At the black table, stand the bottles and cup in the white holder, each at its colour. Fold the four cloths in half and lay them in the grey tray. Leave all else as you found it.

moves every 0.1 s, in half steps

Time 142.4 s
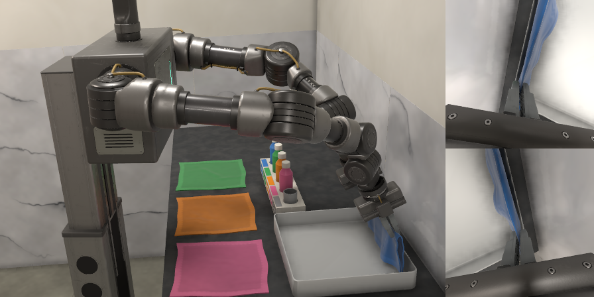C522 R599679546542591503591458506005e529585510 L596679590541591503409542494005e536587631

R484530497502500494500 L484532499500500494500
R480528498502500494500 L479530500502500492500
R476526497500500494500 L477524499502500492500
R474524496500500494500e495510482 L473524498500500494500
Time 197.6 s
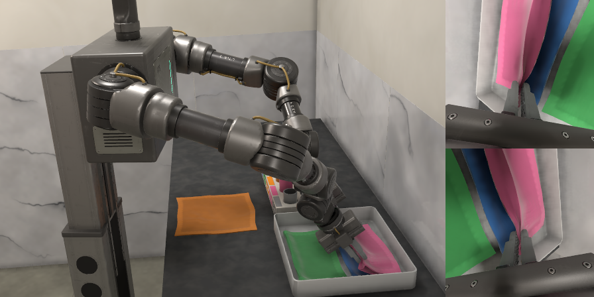C522 R579697545558582504581442506006e523598495 L575697588557582504418557493007e535598632

R484516499 L484516499e494528505
R487512500 L487512500501500496500e496524507
R494506500
R498502499499500498500
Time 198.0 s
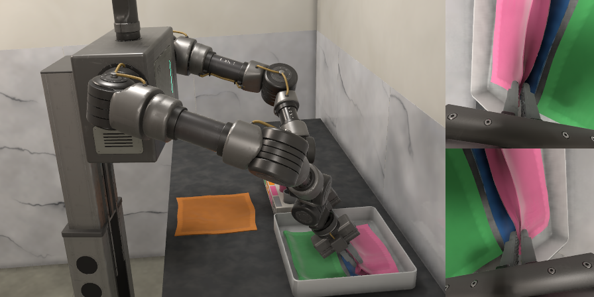C522 R576699545559581504581441506006e522600494 L573699588559581505419559494007e534602633

hold
hold
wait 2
R494498500502498501505 L494500500500500500505
R485498500502498501518 L487498500500500500518
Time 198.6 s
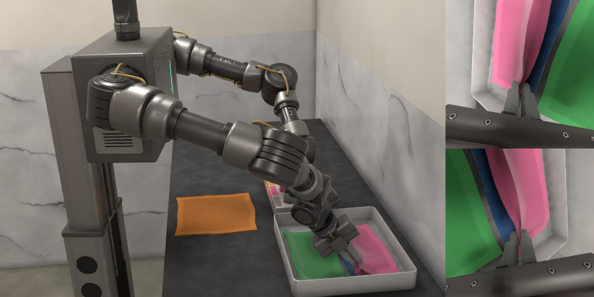C522 R576699545559581504580441506009e522600494 L573699588559581505419559494007e534602633

R484496499502498501500 L484496499
R482494499502500501505 L482492499500500500508
R478486498500500500500 L476486497
R470482497499500502504 L470482497500500500503
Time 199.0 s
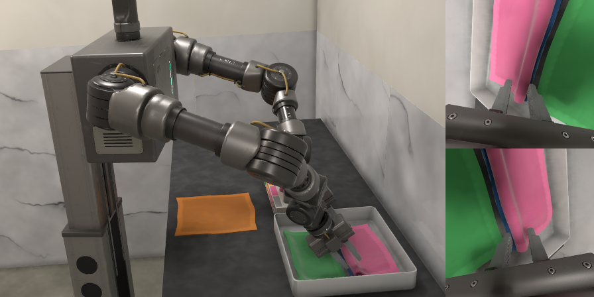C522 R572697544559581505581441506028e521599491 L569697588558581505419559494029e534602633

R469476499499500504500 L470476497501500504500
R473474498500500508503 L473474498500500508503
R482470499498500512500 L484472499498500512500
R490470497497500516503 L489470501500500515504
